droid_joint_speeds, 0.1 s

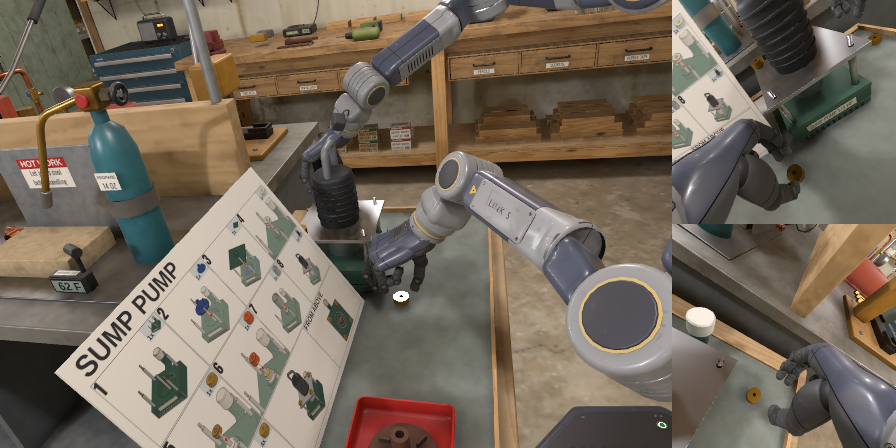R joints 42 86 -113 70 64 -41 60, 638 -277 107, -2 6 -100, 98 -21 -3, 34, tips 15 22 124, 24 71 125, 6 71 125, -9 41 66, -21 39 59. L joints 25 46 -91 91 15 -68 68, 487 -12 52, -1 -10 -99, -99 12 -1, 33, tips 15 -23 125, 23 -71 125, 6 -71 125, -10 -40 66, -21 -39 60. Torso joints 610. Base. Camera 441 638 546, 18 -85 -49, -98 -12 -15

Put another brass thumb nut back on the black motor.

[0.32, -0.37, -0.20, -0.17, -0.08, 0.65, -0.45, 0.65, 0.000, 0.000, 0.000, 0.000, 0.000, 0.000, 0.000, 0.000, 0.000, 0.000, 0.000, 0.000, 0.000, 0.000, 0.000, 0.01, -0.03, -0.02, -0.05, -0.03, 0.05, 0.01, 0.65, 0.000, 0.000, 0.000, 0.000, 0.000, 0.000, 0.000, 0.000, 0.000, 0.000, 0.000, 0.000, 0.000, 0.000, 0.000, 0.020, 0.000, 0.000, 0.00]
